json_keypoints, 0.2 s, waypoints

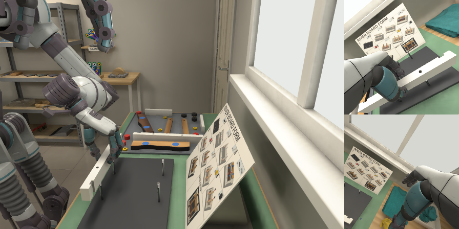R 497 -461 532, 0 0 -100, 100 0 0, 119, tips 21 -14 152, 30 130 154, 6 130 155. L 438 -182 140, 2 0 -100, -100 1 -2, 18, tips 22 -39 153, 34 -77 154, 9 -77 154. Base. Camera 699 -873 561, -5 93 -36, 100 5 -1
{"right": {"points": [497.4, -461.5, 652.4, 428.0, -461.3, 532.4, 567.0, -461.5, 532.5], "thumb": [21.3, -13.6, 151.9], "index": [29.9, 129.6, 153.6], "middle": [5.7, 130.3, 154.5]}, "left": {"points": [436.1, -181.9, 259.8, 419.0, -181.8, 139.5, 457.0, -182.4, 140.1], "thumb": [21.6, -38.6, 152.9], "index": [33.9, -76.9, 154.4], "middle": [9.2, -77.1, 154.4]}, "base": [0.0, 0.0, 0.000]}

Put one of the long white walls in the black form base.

{"right": {"points": [497.6, -461.5, 652.3, 428.1, -461.3, 532.3, 567.1, -461.5, 532.4], "thumb": [21.2, -13.5, 151.9]}, "left": {"points": [436.2, -182.0, 256.8, 426.5, -181.9, 136.7, 449.5, -182.3, 137.0], "thumb": [24.6, -66.0, 143.4], "index": [32.0, -64.0, 150.2], "middle": [8.2, -63.7, 148.8]}, "base": [0.0, 0.1, 0.000]}
